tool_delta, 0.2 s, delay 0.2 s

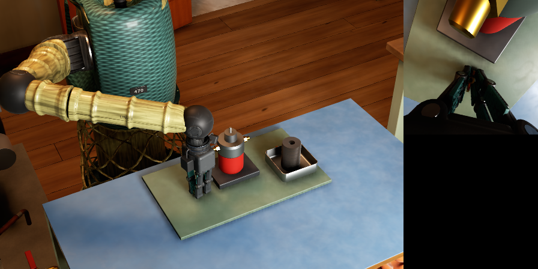R -48 1282 1353, 0 100 1, 63 0 -78, 13. Camera 2171, -2 63 78, 100 3 0

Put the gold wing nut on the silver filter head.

R501500481500500500487
